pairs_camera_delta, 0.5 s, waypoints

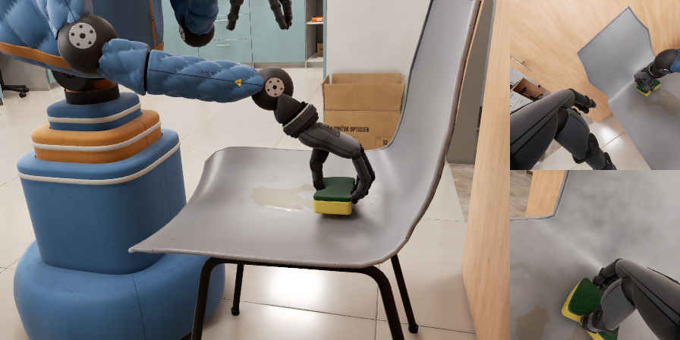R 155 35 814, 11 93 36, 97 -3 -23, 44, tips 17 13 124, 26 73 125, 6 73 125, -15 69 122. L 5 -314 973, 5 93 37, -96 -5 27, 96, tips 17 13 122, 29 -106 123, 6 -107 125, -18 -107 121. Camera 823, -5 -93 -37

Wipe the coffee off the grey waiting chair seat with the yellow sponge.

R: position x=+0 y=-1 z=+0 rotation rx=+0.0 ry=+0.1 rz=-0.2 grip=+13 thumb thumb_x=+0 thumb_y=-6 thumb_z=+1 index index_x=+1 index_y=+14 index_z=+1 middle middle_x=+0 middle_y=+14 middle_z=+1 ring ring_x=-1 ring_y=+14 ring_z=+1 | L: position x=+0 y=+0 z=+0 rotation rx=+0.0 ry=+0.0 rz=+0.0
